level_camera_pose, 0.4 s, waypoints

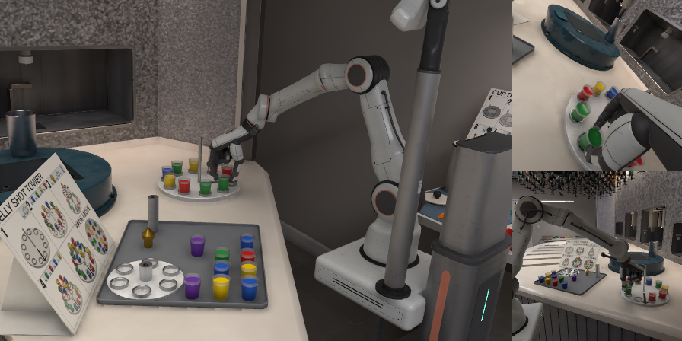R -72 647 1777, 0 100 0, -97 0 23, 19, tips 21 39 176, 21 95 178, 9 64 89, -14 61 79, -31 59 72. Camera 719, 2 33 94, 100 -6 0
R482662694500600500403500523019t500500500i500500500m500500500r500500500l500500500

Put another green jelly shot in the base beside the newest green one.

R482664694500600500403500523021t500499500i500501500l501500500
